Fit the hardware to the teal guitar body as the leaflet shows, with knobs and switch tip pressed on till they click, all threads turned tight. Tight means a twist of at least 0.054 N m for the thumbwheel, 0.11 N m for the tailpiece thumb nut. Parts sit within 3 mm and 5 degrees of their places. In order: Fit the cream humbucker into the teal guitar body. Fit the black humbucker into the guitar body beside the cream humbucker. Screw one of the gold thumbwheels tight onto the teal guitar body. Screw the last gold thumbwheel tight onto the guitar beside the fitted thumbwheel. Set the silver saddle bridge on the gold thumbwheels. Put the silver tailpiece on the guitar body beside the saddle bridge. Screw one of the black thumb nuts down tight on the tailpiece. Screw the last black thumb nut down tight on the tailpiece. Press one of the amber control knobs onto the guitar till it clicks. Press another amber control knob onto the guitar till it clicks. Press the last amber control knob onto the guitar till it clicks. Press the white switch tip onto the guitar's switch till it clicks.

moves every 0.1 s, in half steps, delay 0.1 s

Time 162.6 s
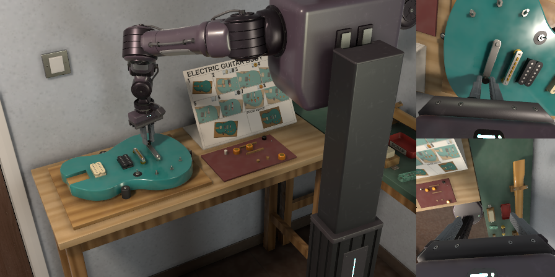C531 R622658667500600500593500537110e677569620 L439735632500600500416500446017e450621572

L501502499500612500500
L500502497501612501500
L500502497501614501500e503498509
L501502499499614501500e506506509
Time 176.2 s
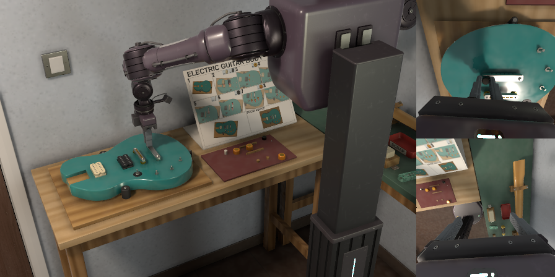C531 R622658667500600500593500537110e677570620 L439736632500600500528500404017e452632568

L503498497500612500500
L503498497500612500500
L503498497500610500500
L503498497500610500500e503478520
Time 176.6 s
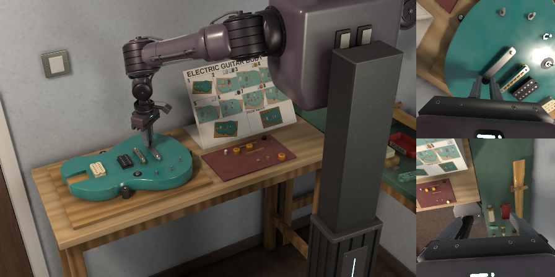C531 R622658667500600500593500537110e677570620 L439736632500600500446500416017e451628569

L503498497500610500500
L503498497500610500500
L503498497500610500500
L503498497500612500500
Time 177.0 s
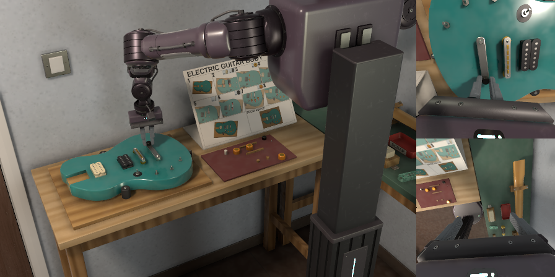C531 R622658667500600500593500537110e677569620 L439736632500600500401500484017e451624572

L503498497500612500500
L501498496501610501500
L501498496501610501500
L501498496500606500500
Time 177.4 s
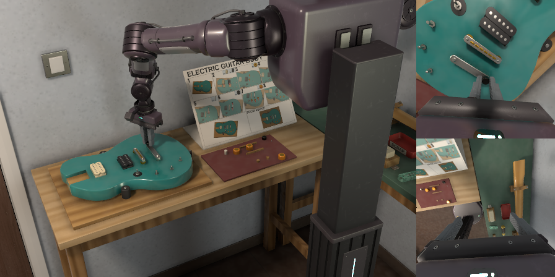C531 R622658667500600500593500537110e677569620 L439736632500600501430500571017e451619574

L500498497499572501500
L500498497499528501500
hold
L500498497500500500500
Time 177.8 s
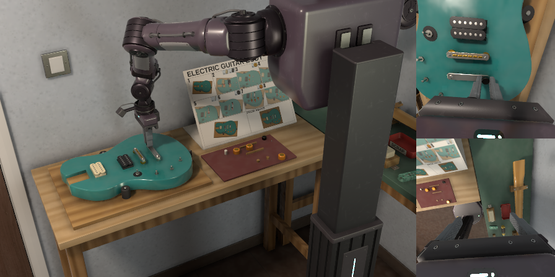C531 R622658667500600500593500537110e677569620 L439736632500600500456500590017e452617576

L500498497500500500510
L500498497500500500508
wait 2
L501498499500496500500
L501498499500462500500
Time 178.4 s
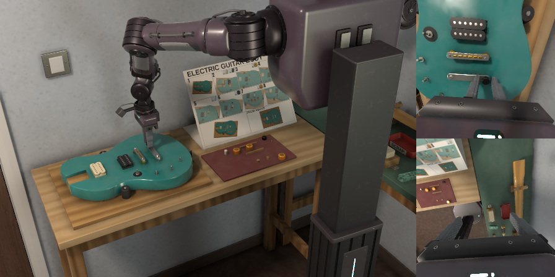C531 R622658667500600500593500537110e677569620 L439736632500600500456500590025e452617576

L501498499500418500500
L501498496500394500500
L500498497500390500500
L500498497500390500500e501520496
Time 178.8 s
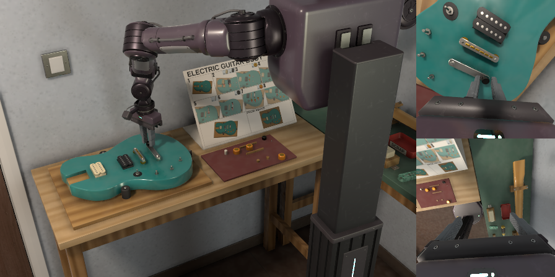C531 R622658667500600500593500537110e677569620 L439736632500600500417500556025e451620574

L501498499500390500500
L501498499500390500500
L500498497500390500500
L501500496500390500500
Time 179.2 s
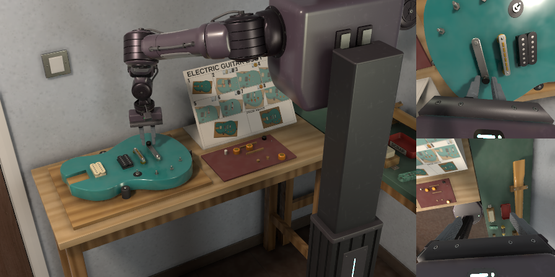C531 R622658667500600500593500537110e677570620 L439736632500600500406500466025e451625571

L503500497500390500500
L501498499500390500500
L501498499501390501500e504514499
L500498497500390500500
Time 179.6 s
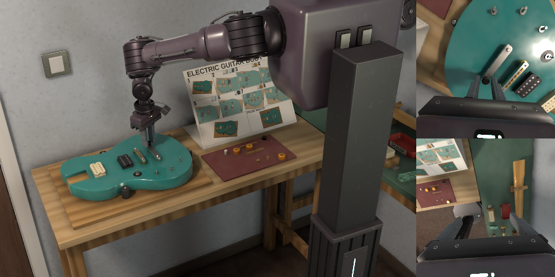C531 R622658667500600500593500537110e677570620 L439736632500600500464500407025e451629568

L501498499500390500500
L501500496500390500500
L501498499500390500500
L500498497500390500500
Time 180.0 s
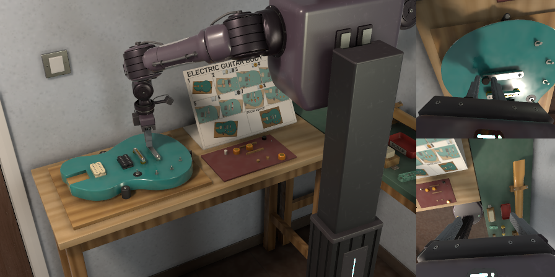C531 R622658667500600500593500537110e677569620 L439736632500600500545500411025e452633567

L501498499500390500500
L501498499500390500500
L503500497500390500500e507512502
L503500497500390500500
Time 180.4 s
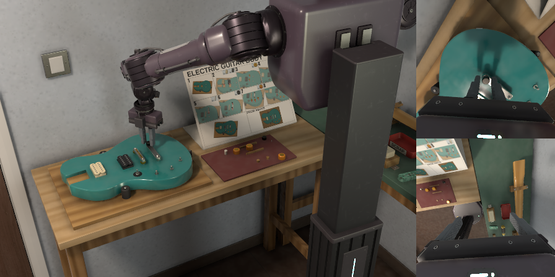C531 R622658667500600500593500537110e677569620 L439736632500600500597500475025e453637566

L501498499501388499500
L503498497501390499500
L500498497500390500500
L500498497500390500500
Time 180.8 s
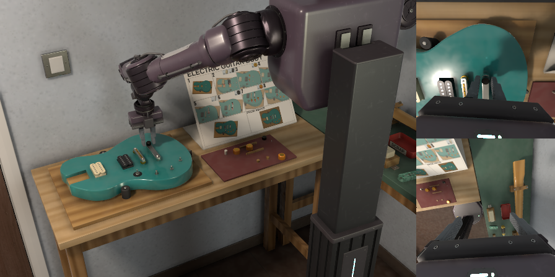C531 R622658667500600500593500537110e677569620 L439736632500600500589500547025e454639564

L501498499500392500475
L501498499500428500500
L503498497500472500500
hold
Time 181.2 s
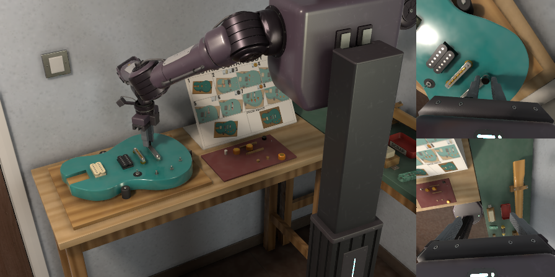C531 R622658667500600500593500537110e677569620 L439736632500600500533500594025e456643564

hold
hold
hold
hold
hold
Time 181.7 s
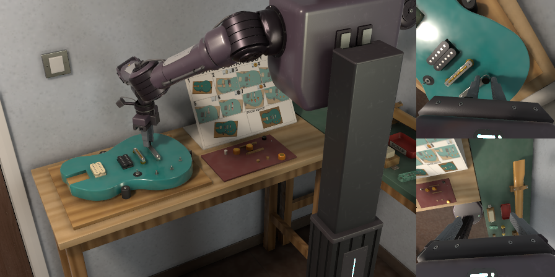C531 R622658667500600500593500537110e677569620 L439736632500600500533500594017e456643564

hold
L500500497500504500500
L500500497500538500500
L500500497500582500500
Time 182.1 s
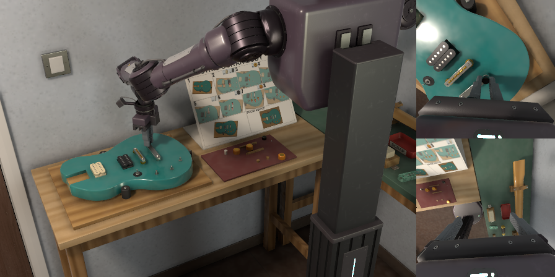C531 R622658667500600500593500537110e677569620 L439736632500600500544500590017e455643564

L501500499500606500500e493480513
L501500499500610500500
L501500499500610500500
L501500499500610500500
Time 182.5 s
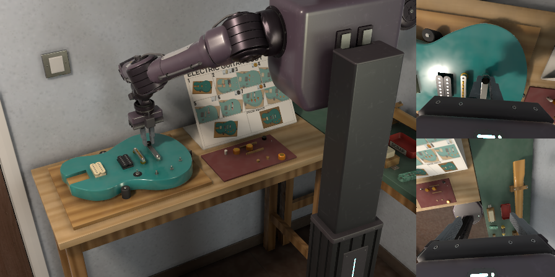C531 R622658667500600500593500537110e677570620 L439736632500600500596500529017e454639565

L501500499500610500500
L501500499500610500500
L501500499501610501500
L501500499501612501500
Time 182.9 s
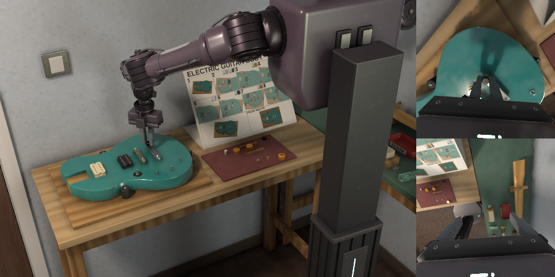C531 R622658667500600500593500537110e677570620 L439736632500600500590500457017e453636566

L501500499500610500500e498480516
L501500499500610500500
L501500499500610500500
L503500497500610500500
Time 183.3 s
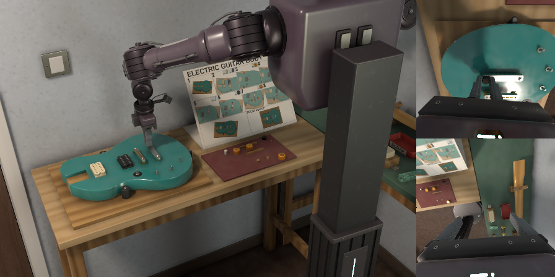C531 R622658667500600500593500537110e677569620 L439736632500600500528500404017e452632568

L503500497500610500500
L503500497500610500500
L503500497501612501500
L503500497501612501500e500480517
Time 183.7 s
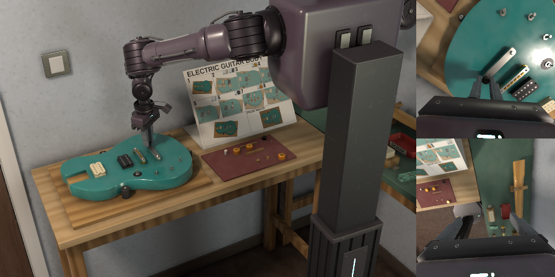C531 R622658667500600500593500537110e677570620 L439736632500600500438500422017e451628569

L503500497500610500500
L503500497500610500500
L503500497500610500500
L503500497499610501500
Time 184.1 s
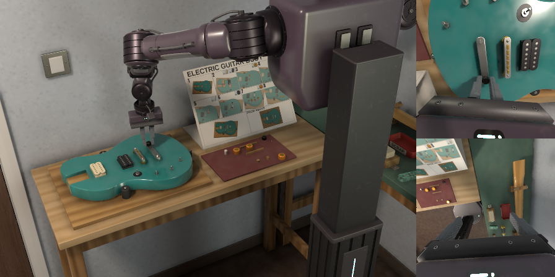C531 R622658667500600500593500537110e677570620 L439736632500600501401500484017e451624571

L501500496499610501500
L501500496500612500500
L501500496500610500500
L501500496500606500500
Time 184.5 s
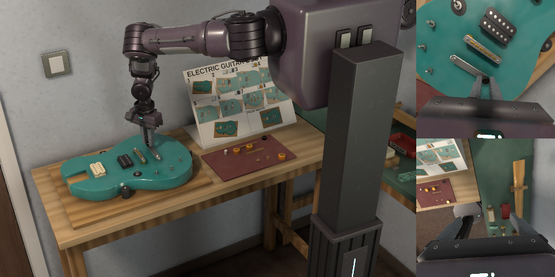C531 R622658667500600500593500537110e677570620 L439736632500600500423500564017e451620574

L500500497500572500500
L500500497500528500500
hold
hold
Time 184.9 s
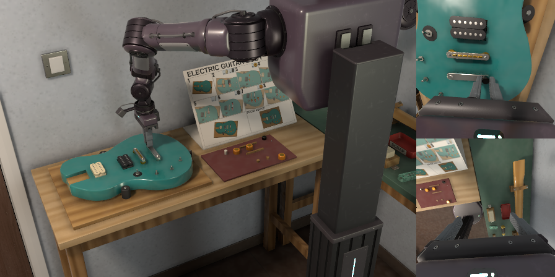C531 R622658667500600500593500537110e677570620 L439736632500600500456500590017e451617576

L500500497500500500510
L500500497500500500508
hold
hold
hold
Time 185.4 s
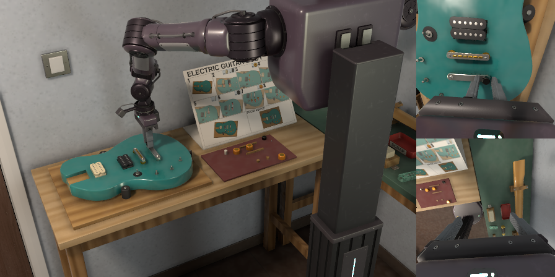C531 R622658667500600500593500537110e677570620 L439737632500600500457500590025e451617576

hold
L501496499500482500500
L501496499500438500500
L500498497500404500500e501514496
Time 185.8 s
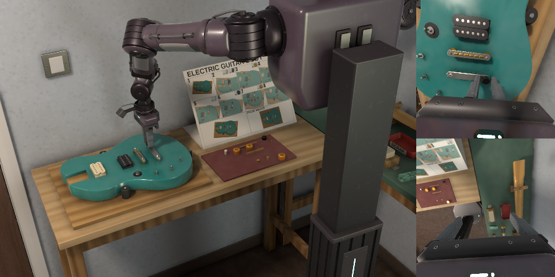C531 R622658667500600500593500537110e677570620 L439736632500600500438500579025e451618575

L500500497500392500500
L501498499500390500500
L501500496500390500500
L500498497500390500500
